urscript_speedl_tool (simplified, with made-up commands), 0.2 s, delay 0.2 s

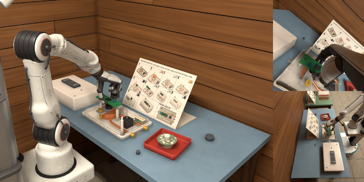R -143 678 1404, 2 100 0, 71 -2 71, 45, tips 22 33 177, 33 99 178, 9 99 178, -14 61 79, -31 60 72. Base. Camera 787, 1 41 91, 100 -2 0

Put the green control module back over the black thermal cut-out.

speedl(in_tool([0.002, 0.004, 0.008, 0.04, 0.00, 0.04]), a=5)
rq_move(198)
set_thumb([0.000, 0.000, 0.000])
set_index([0.000, 0.000, 0.000])
set_middle([0.000, 0.000, 0.000])
set_ring([0.000, 0.000, 0.000])
set_little([0.000, 0.000, 0.000])
set_base([0.000, 0.000, 0.00])
